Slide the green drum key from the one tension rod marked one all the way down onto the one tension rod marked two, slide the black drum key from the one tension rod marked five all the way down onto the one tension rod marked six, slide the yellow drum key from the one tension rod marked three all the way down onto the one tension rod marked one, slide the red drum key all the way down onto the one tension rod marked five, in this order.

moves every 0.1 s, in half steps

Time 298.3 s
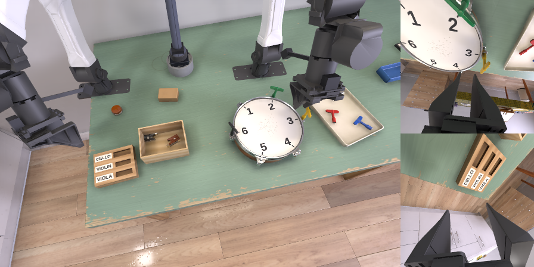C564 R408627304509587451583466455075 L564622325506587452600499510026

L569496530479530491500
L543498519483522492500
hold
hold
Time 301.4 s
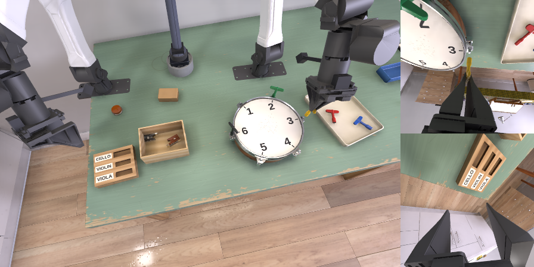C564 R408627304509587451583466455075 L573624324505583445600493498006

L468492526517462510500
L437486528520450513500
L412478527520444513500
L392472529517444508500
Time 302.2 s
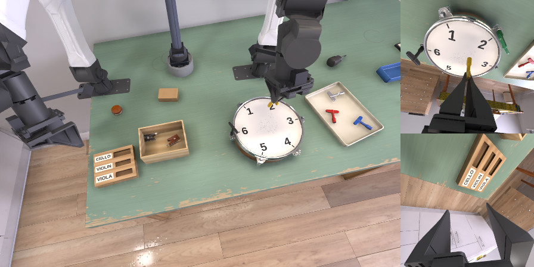C564 R408627304509587451583466455075 L543620330513590458596499527006

L410506548484454494500
L416518547478466496500
L429532543479476498500
L454536534482480497500
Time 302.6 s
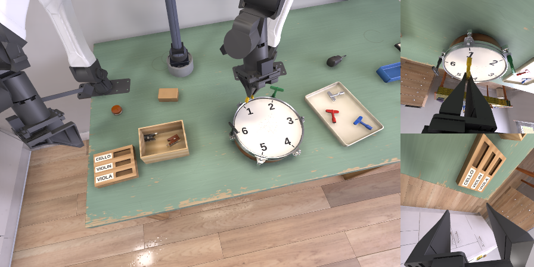C564 R408627304509587451583466455075 L528623337517587453594500535006

L475528522
L490516509487486498500
L498508501
hold
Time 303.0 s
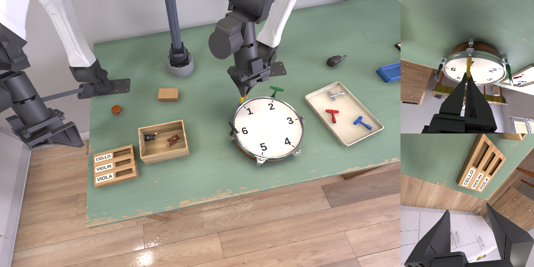C564 R408627304509587451583466455075 L525626340520585451592500539006

L499502498
hold
hold
hold
hold
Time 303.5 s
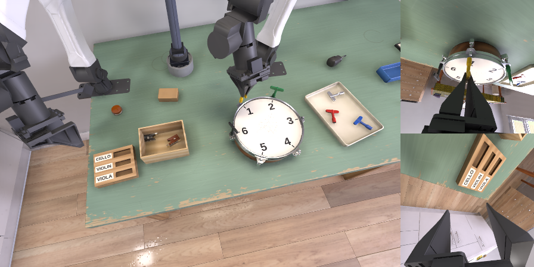C564 R408627304509587451583466455075 L525626340521584450592501540006

L500506500499504502500
L498512499501508504500
L496516499
L494514500
L497512497497502503500
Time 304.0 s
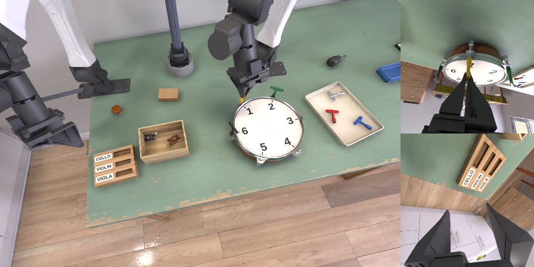C564 R408627304509587451583466455075 L525628340520585450593501538006

L501510496494496502500
L501510502494498502500
L500512506496500501500
L498510507
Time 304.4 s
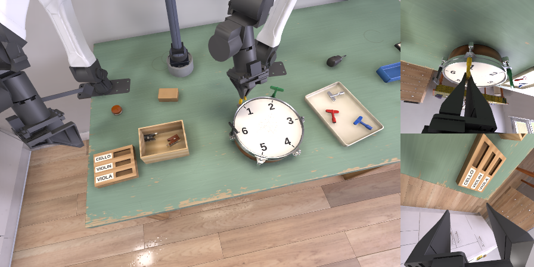C564 R408627304509587451583466455075 L525629340519584450592502538006

hold
L500506506
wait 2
L499510502502502501500
L498514499506504500500
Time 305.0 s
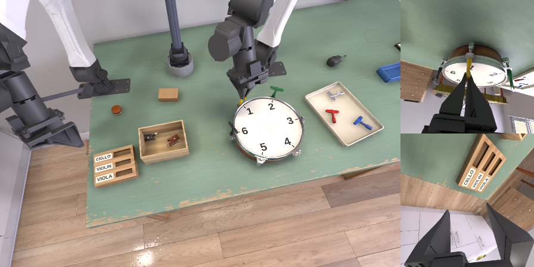C564 R408627304509587451583466455075 L525629340519584449592502538006

L498518499
L496520501
L497520503506504500500
hold
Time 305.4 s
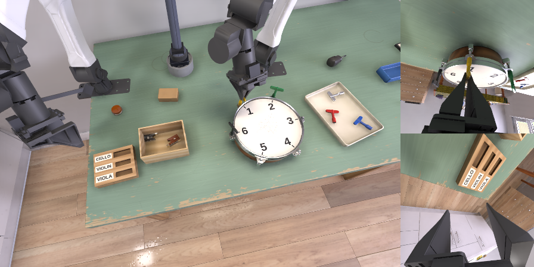C564 R408627304509587451583466455075 L525631340519584450593501537006

hold
hold
L497512503504502501520
hold
hold
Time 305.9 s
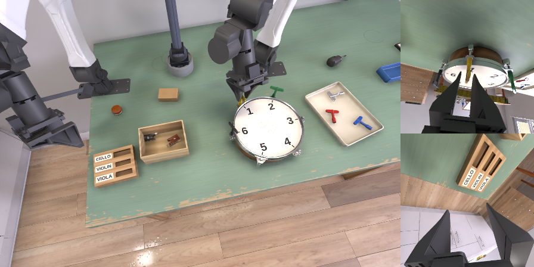C564 R408627304509587451583466455075 L525631340519584450593501537026

L499510502
L499506504
R505494495500492506500 L502492516507506496500
R513488486501484510500 L507474525512512492500
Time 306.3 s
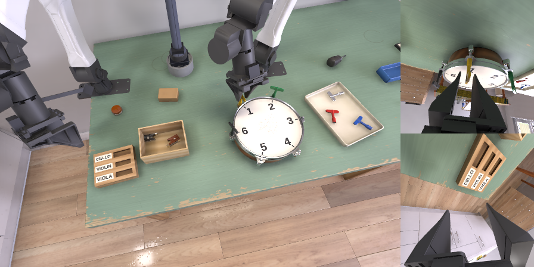C564 R408627304509587451583466455075 L524631340519585450593501536026

R537476469498472515500 L511454524518522489500
R562464449497462518500 L514438513521532488500
R585454441493456519500 L531442491527538486500
R598452441493452519500 L557458473535542484500
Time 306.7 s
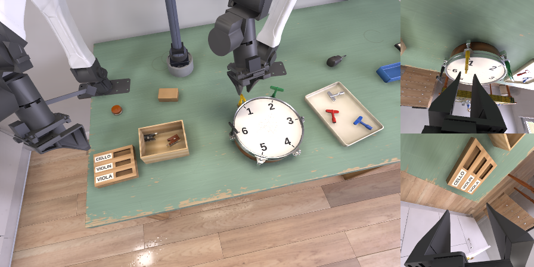C564 R416623299512586451591470470075 L525624341517586453596496528026

R602456450493452519500 L588476452539544483500
R605462460493454519485 L607486436540548487500
R608470471493454519500 L622500432538554493500
R611476481492456517460 L631514434535558498503
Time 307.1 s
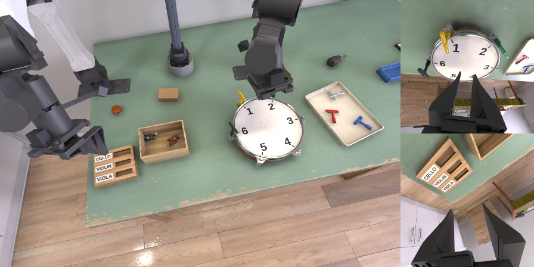C564 R434616291519585450597475494060 L541621332520592466598485516026

R615478486492456517500 L641524441528560504500
R620480489492458515500 L647532448521560507500
R623478494492458515500 L658534455511558509500
R627478501490460515500 L667540465503556510500
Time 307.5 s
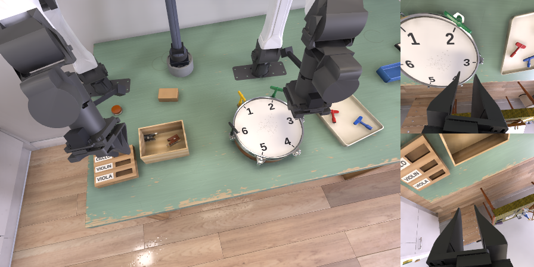C564 R453612289526583451597480517029 L564626326513597478599486498029

R628480512490460515500 L670554485499554511500
R627486522490462515500 L668568504497550511500
R623492530491462513500 L658576522495542512500
R618498535491462513500 L643578534495532512500
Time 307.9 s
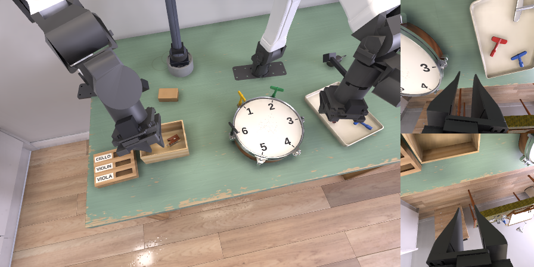C564 R474609292533581452592485538029 L590634328505598479598491484029

R613502545491464513500 L610572537497522511500
R608504552489464513500 L573560531496516509500
R604504558489466512500 L540540516
R597502558490468509500
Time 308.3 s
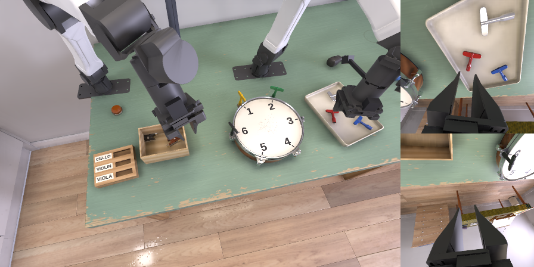C564 R492608300539580455583490555029 L605642335501598479598495480029

R580502548491474507500
R560504535493482506500
R535506519
R517506508
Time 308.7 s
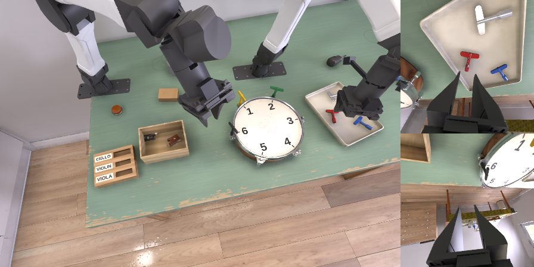C564 R503607307544579457576492565029 L606643335500597477597495477029

hold
hold
R499508496 L504518491499498498497
L509524481498494494496
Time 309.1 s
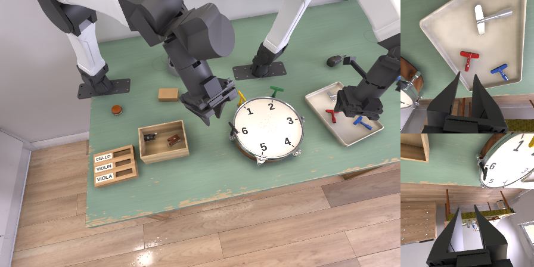C564 R504607308544579457576493565029 L606643334500597477597495477027

L507540479
L503552481503494497500
L494558485504496501500
L489554491505496503500
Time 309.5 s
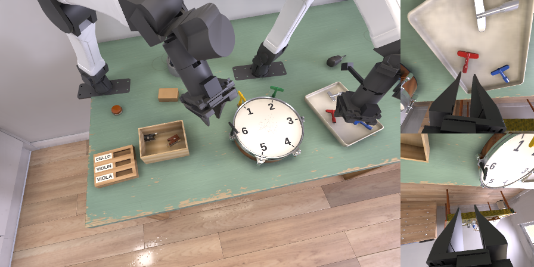C564 R504607308544579457576493565029 L606647332502597477597493478025

L490544494505496503500
L493534498
L495524497
hold
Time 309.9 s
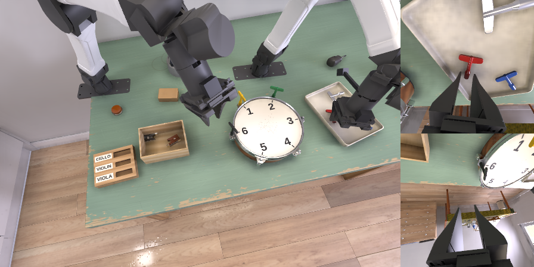C564 R504607308544579457576493565029 L606651331501598478598495479025

hold
L496514501502500501475
hold
hold
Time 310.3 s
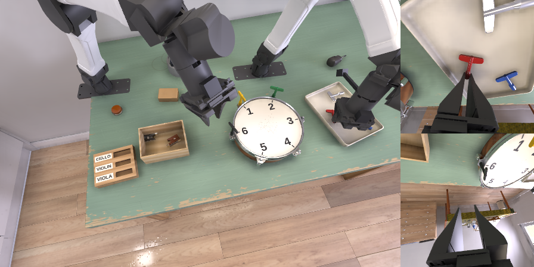C564 R504607308544579457576493565029 L606652331501598478598494480009

hold
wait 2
R539480470480508489500 L485488500501498504500
R579454450461516474500 L474462497498494509500
R627436456445520460500 L465440487494484514500
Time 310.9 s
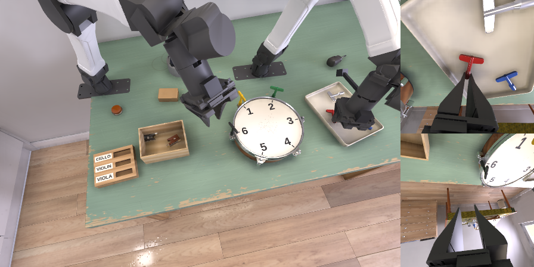C564 R505606306544577453577495564029 L605651331500598478598495480009

R664430478436518450500 L457416475487472518500
R673442517441514446500 L448400456476456524500
R663462547450510450500 L434396444468444532500
R624496554464508462500 L416400437463434544500
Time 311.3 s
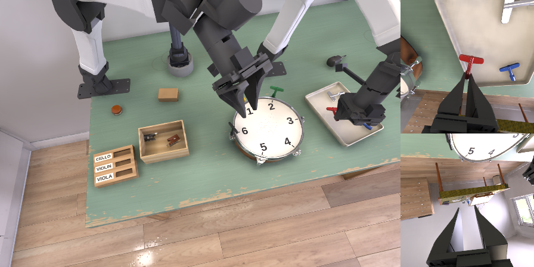C564 R526597309557551435577494563029 L601641327497596471600501494009

R586520546476508476500 L403406428460428555500
R550526523 L388416426463426567500
R526520505 L380422428467426576500
L378422429471428581500
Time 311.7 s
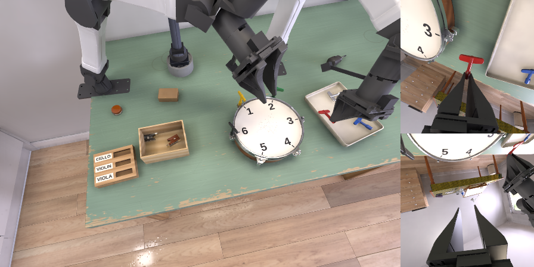C564 R537599317561540431577493564029 L588631319487588454594526523009

L379420432475432586500
L379420441480436591500
L381418446484440596500
L386416451489446599500
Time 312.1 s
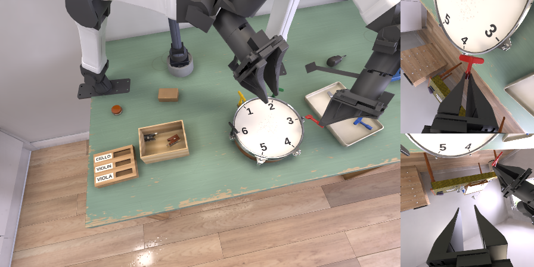C564 R537598316560537430578492562029 L573622312473575440568559543009

L390414456492452602500
L395412461496460603500
L403410467498466604500
L412412475503472605500
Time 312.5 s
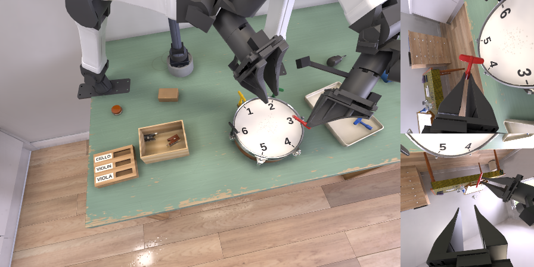C564 R537598316560537430578492562029 L559614307457559432527580553009

L420416483507480606500
L427428492513486604500
L434442500518494601500
L440470509525500595500
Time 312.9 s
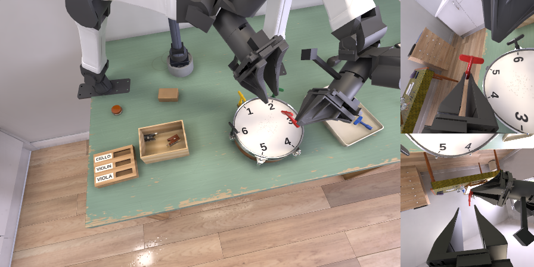C564 R537598316560537430578492562029 L549607306441541430484579559009

L449496517531504587500
L458508520528506571500
L466512520524506554500
L479506512514506535500
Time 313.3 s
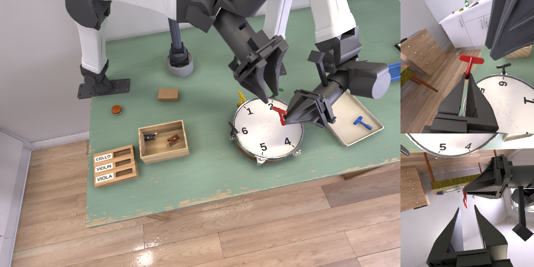C564 R537598316560537430578492562029 L543610309429528435459559570009

L485498506
hold
hold
R509506481499502498497
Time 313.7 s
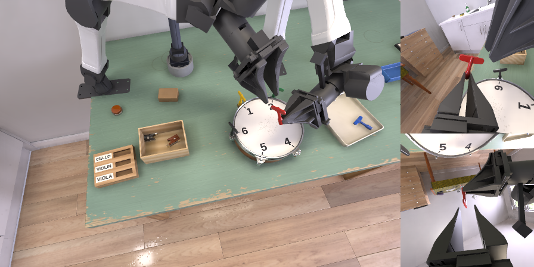C564 R537598316560537430578492562029 L542609309428525436456555571009

R515494467496502495500
R522498452496502495495 L493502504502504506500
R527502442
R530508444498502494500
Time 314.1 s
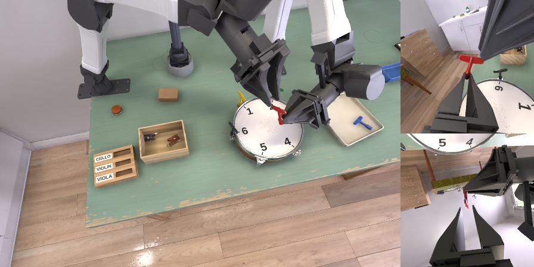C564 R538597312560536428579492561022 L542609309427525436456555571009

R531514454
R529516469
R524514481499498498500
hold
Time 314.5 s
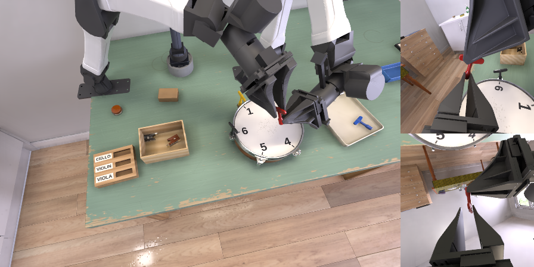C564 R540599307559536427580491560022 L542609309427525436456555571009

R514504492
hold
R514500492498498499478
hold
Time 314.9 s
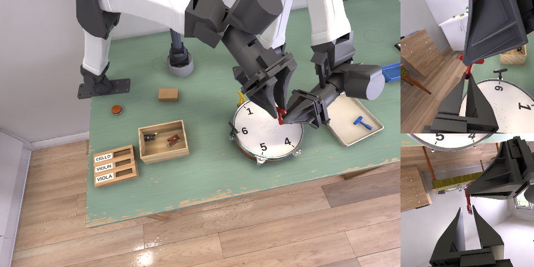C564 R541599306559536428579491560022 L542609309427525436456555571009

hold
R506504486
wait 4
L493502504502504506519
hold
hold
hold
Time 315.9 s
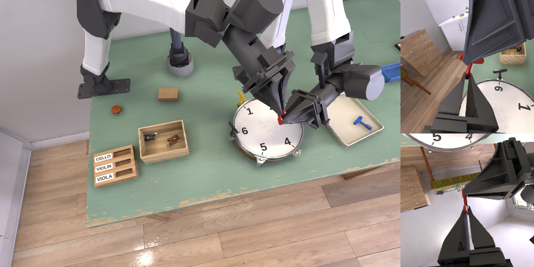C564 R541599307560536429578491561006 L542609309427524436456554571020

hold
hold
R501490496499498498500 L497504511501504504500
R491466513499494498500 L499506527502508501500
R483464528503486503500 L508512541505508496500
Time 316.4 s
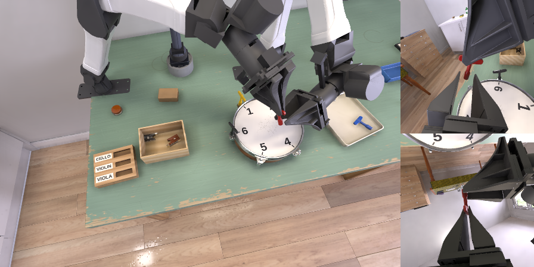C564 R541599307560536429578491562006 L542609309427524436456555571028

R477478544506478515500 L521516550509506489500
R472520554515470529500 L535516550509504481500
R467578559523462545500 L539518551510508470500
R463620560530460556500 L543524550514514453500
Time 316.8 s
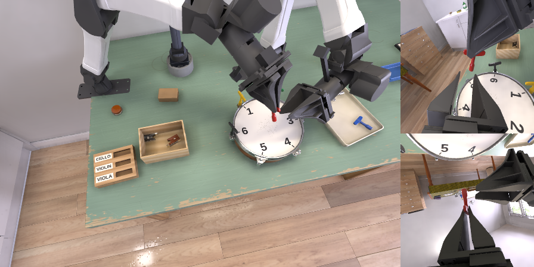C564 R539602312563544436573495568006 L547611314429531437460556572028

R455632561533460559500 L550530550515524435500
R457624554532466553500 L556528553514530417500
R459606545529472544500 L564526559512534403500
R466578535522480533500 L566524562512536395500
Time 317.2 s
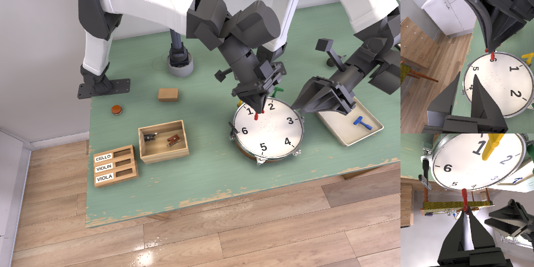C564 R534618319559566453562501579006 L555611317438554442485564576028

R478548525517486522500 L567522562513538390500
R488530516510490514500 L572514556511536387500
L585504544505534380500
R499518504 L590502539505530380500
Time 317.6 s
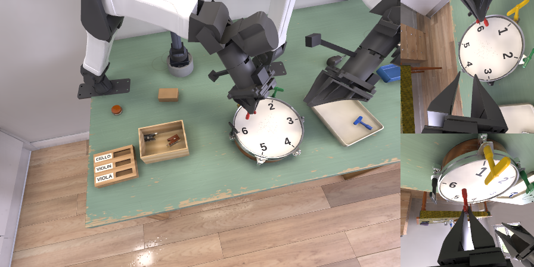C564 R531622323555573460558501582006 L564613323463579451527559576028

R501514502504496505500 L588506539509530385500
L581506535509526392500
L569498530506524403500
L552494523502520418500
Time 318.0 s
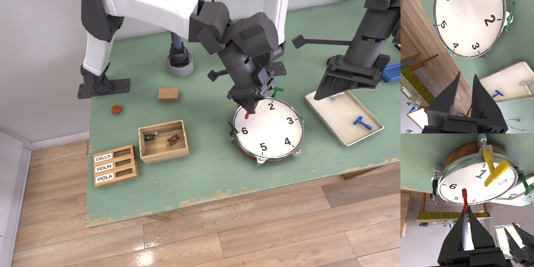C564 R531623323555574461557501582006 L572612328498590456560536571028

L535496521501516437500
L525498516502512456500
hold
R503510497
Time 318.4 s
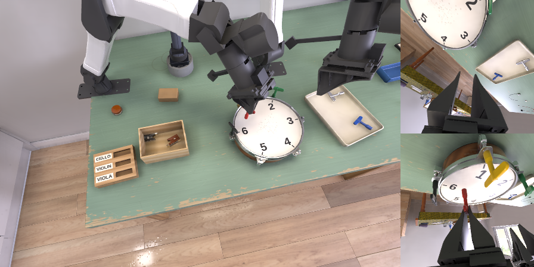C564 R531623323555574462557501582006 L575611331517588456572520567028

hold
hold
R503534495502496501500
R504552493504496501500
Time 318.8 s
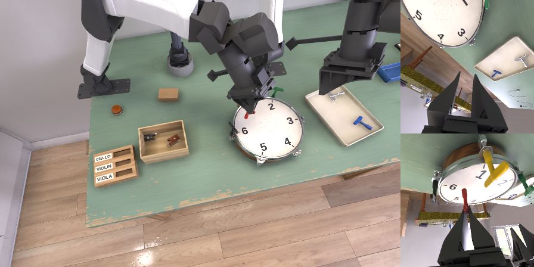C564 R531623323555574462557501582006 L576611331519588456572518567028

R502546491503496497500
R500532492501496496500
R502508493500498494500
R505492496
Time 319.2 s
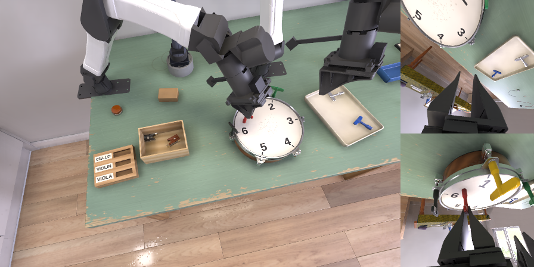C564 R531628323555575463556500583006 L576611331519588456573517567028

hold
hold
R500494500499498496520
hold
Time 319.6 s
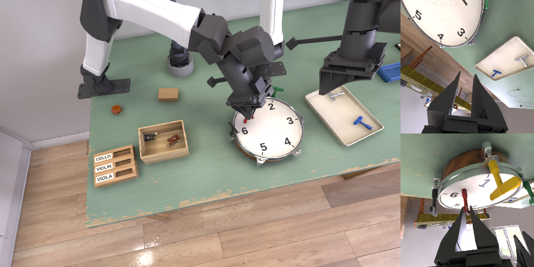C564 R531628322556574463556500583023 L576611331519588456573517567028

hold
hold
R500484500
R494464508499496498500
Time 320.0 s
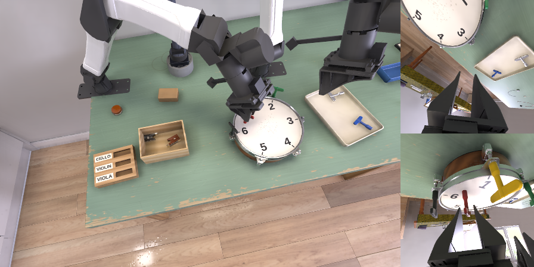C564 R531629323556574463556500583026 L576611331519588456573517567028

R487440512 L499504498499498498500
R473414501499496496500 L489506499505482503500
R457392481498500494500 L474508497512466507500
R431390453498504494500 L442516485519456507500
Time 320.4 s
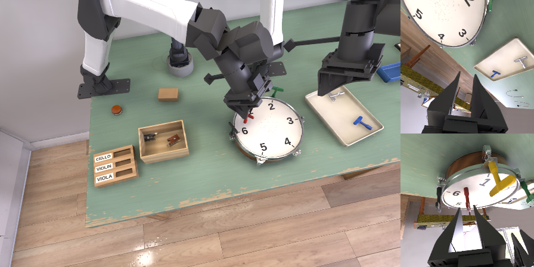C564 R528624323555575464555500583026 L574612330521589458569517570028

R400404426499510496500 L412524475524454506497
R375422404500516500500 L385524468524456495500
R359440399503518503500 L373520470519458486500
R346454413504518507500 L365518480510464476500
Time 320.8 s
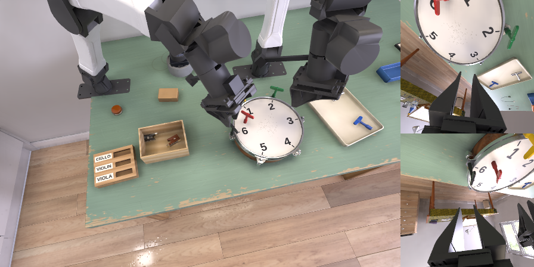C564 R512612307553573457564499577026 L555616324523593471562509578025

R342458426506516507500 L364514489501470468500
R340460441504518505500 L365512501492480465500
R345458452502518501500 L372510509486490466500
R372464466502516499500 L394506514484496471500
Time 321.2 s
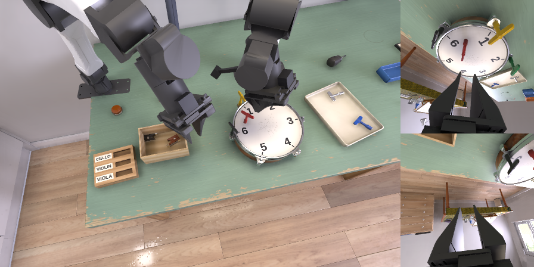C564 R490606295546574452573500569026 L531620324535589471563501578025

R403472480502510499500 L424502511486498479500
R442486494502504499500 L460498505487496485500
L487494498
hold
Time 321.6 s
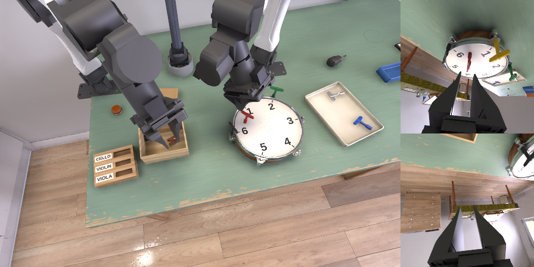C564 R481604292544574449576499565026 L523620326540586467564500577025

hold
R493498512 L502500479492500500497
L503508468488504503495
L511524466
